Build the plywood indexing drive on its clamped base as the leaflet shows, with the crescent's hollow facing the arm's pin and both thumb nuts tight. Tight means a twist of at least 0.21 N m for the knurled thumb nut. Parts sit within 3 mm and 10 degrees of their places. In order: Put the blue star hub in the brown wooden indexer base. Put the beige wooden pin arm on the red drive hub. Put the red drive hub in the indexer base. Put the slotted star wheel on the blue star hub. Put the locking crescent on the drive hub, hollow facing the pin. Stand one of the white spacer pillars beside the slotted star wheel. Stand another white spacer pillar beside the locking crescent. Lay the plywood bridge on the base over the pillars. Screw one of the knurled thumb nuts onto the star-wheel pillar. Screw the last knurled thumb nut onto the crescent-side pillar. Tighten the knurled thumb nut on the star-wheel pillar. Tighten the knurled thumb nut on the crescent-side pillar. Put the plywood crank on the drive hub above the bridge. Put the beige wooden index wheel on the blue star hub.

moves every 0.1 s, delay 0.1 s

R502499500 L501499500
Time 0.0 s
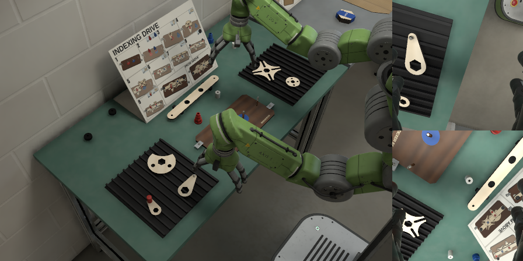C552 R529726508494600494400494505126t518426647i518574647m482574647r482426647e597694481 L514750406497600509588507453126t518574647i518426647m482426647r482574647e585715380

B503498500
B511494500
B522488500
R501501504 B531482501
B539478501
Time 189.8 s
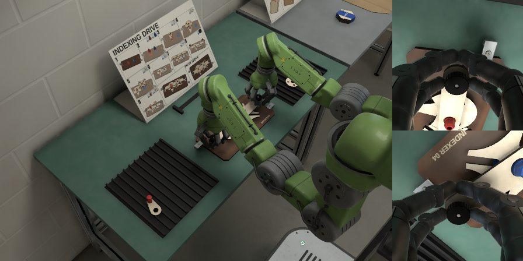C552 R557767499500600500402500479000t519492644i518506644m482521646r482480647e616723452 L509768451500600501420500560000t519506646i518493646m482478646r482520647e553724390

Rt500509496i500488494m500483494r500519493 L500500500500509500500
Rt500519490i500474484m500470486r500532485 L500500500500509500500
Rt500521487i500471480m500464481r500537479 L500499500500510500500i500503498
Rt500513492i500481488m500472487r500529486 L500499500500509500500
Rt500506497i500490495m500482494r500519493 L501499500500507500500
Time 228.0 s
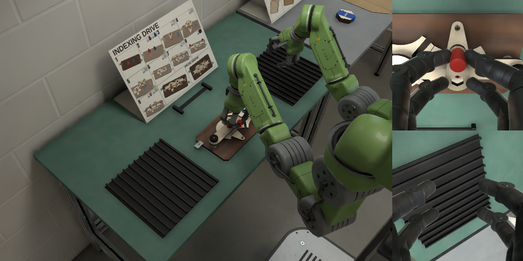C552 R573737526479590538451457576046t518469646i518531646m482531646r482469647e625727454 L531761467499600500432500427010t519513645i518487645m482482646r482518646e560718398

hold
L499501498
L499503498501500501500
L500504499
L501505499
L501504499
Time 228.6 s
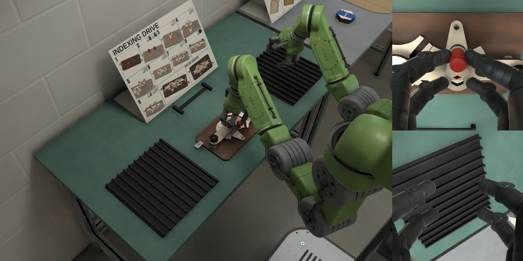C552 R573737526479590538451457576046t518469646i518531646m482531646r482469647e625727454 L530763467498600501432500427010t519513645i518487645m482482646r482518646e560719398

L500504499
L500505499
L500505498
L501505498
L500504498
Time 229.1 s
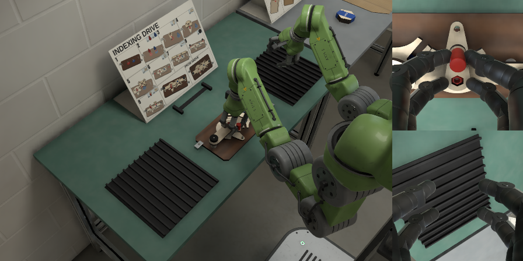C552 R573737526479590538451457576046t518469646i518531646m482531646r482469647e625727454 L530765467498600501432500427010t519513645i518487645m482482646r482518646e560721397

L500503498
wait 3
Lt500488494i500519491m500525489r500474488
Lt500498498i500507497m500513495r500487495
Lt500509501i500493501m500498499r500502499
Lt500512502i500488502m500493500r500507500
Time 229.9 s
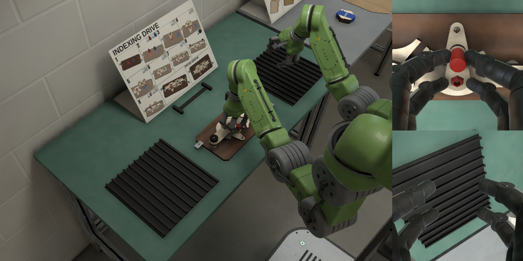C552 R573737526479590538451457576046t518469646i518531646m482531646r482469647e625727454 L530767467498600501432500427012t519514645i518486645m482482646r482518646e560722397

Lt500512502i500487502m500491501r500508500
Lt500506501i500492501m500493501
Li500497500m500497500r500503500
hold
Lt500499500
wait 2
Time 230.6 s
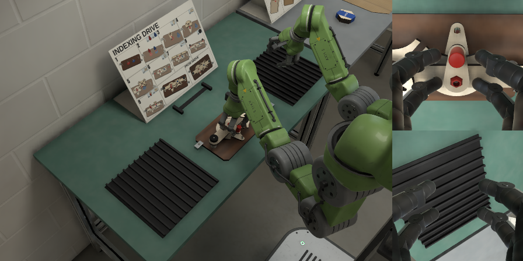C552 R573737526479590538451457576046t518469646i518531646m482531646r482469647e624727454 L530767467498600501432500427036t519526646i518474646m482474646r482526646e560722397

L500485499
L498470497501499501500
L487465485505495505500
L474468472509490509500
L466473463512487510500
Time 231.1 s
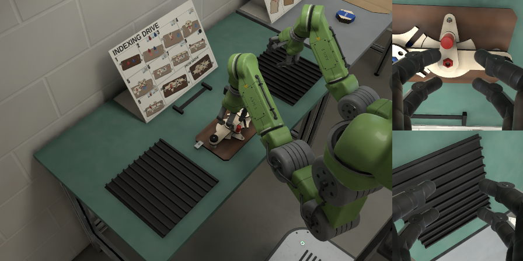C552 R573737526479590538451457576046t518469646i518531646m482531646r482469647e625727454 L526755464493600506436500423035t519525646i518474646m482474646r482526646e561718395

L462479460513486510500
L461484460512486510500
L460486461510486509500
L460488461507486506500
L460488460505486505500
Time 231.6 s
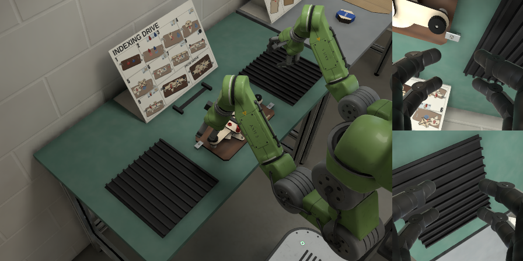C552 R573737526479590538451457576046t518469646i518531646m482531646r482469647e624727454 L504744443472593524457510410035t519525646i518474646m482474646r482526646e562725377

L460489461503487504500
L460490461501487502500
L462490463500487502500
L465491467500488502500
L473493474500491502500
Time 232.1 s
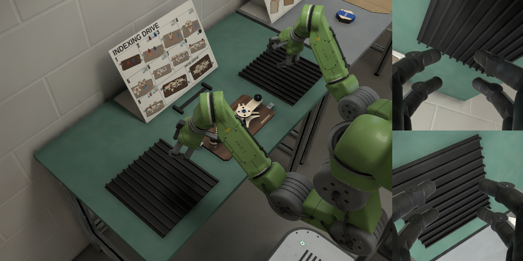C552 R573737526479590538451457576046t518469646i518531646m482531646r482469647e624727454 L482739423463591520479513403035t519525646i518474646m482474646r482526646e558724372

L481494481500494502500
L490496489499496501500
hold
hold
hold
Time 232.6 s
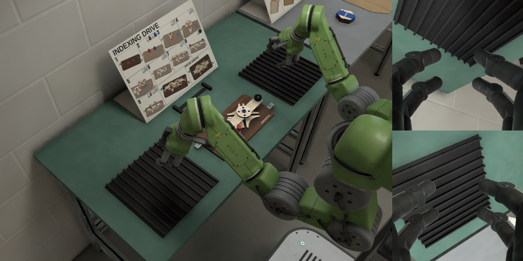C552 R573737526479590538451457576046t518469646i518531646m482531646r482469647e624727454 L474737416460590516487512402035t519525646i518474646m482474646r482526646e554723372

hold
hold
L501500500
hold
hold
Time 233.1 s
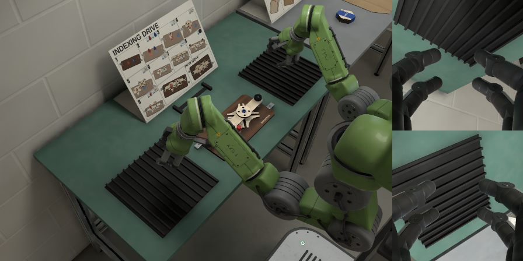C552 R573737526479590538451457576046t518469646i518531646m482531646r482469647e624727454 L474737416460590516487512402035t519525646i518474646m482474646r482526646e554723372

hold
hold
hold
hold
hold
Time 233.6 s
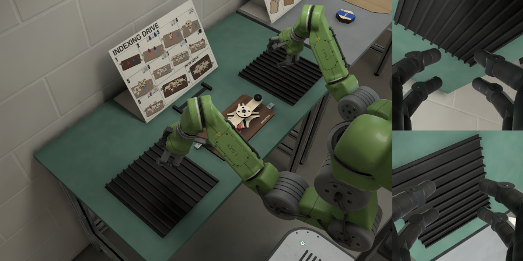C552 R573737526479590538451457576046t518469646i518531646m482531646r482469647e624727454 L474737416460590516487512402035t519525646i518474646m482474646r482526646e554723372

done
